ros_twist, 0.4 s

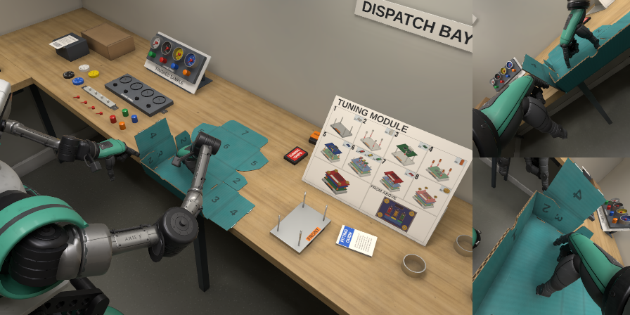R 565 -9 893, 0 -1 -100, 13 99 0, 69, tips 15 -10 122, 15 105 123, 6 44 74, -10 40 66, -22 39 60. L 426 138 932, 26 -1 -97, -96 6 -26, 72, tips 15 12 123, 14 -105 124, 6 -43 74, -10 -41 66, -22 -39 60. Base. Camera -51 -802 1886, 54 50 -68, 68 -73 0

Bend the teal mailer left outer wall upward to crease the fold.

right_twist: {linear: {x: 0.000, y: -0.005, z: 0.020}, angular: {x: -0.01, y: 0.00, z: -0.03}}
right_gripper: {position: 0.064}
right_thumb: {thumb_x: 0.000, thumb_y: 0.000, thumb_z: 0.000}
right_index: {index_x: 0.002, index_y: -0.005, index_z: 0.001}
right_middle: {middle_x: 0.000, middle_y: 0.000, middle_z: 0.000}
right_ring: {ring_x: 0.000, ring_y: 0.000, ring_z: 0.000}
right_little: {little_x: 0.000, little_y: 0.000, little_z: 0.000}
left_twist: {linear: {x: -0.020, y: 0.075, z: -0.012}, angular: {x: 0.05, y: 0.19, z: -0.66}}
left_gripper: {position: 0.075}
left_thumb: {thumb_x: 0.000, thumb_y: 0.000, thumb_z: 0.000}
left_index: {index_x: 0.002, index_y: -0.003, index_z: -0.001}
left_middle: {middle_x: 0.000, middle_y: 0.000, middle_z: 0.000}
left_ring: {ring_x: 0.000, ring_y: 0.000, ring_z: 0.000}
left_little: {little_x: 0.000, little_y: 0.000, little_z: 0.000}
cmd_vel: {linear: {x: 0.000, y: 0.000}, angular: {z: 0.000}}
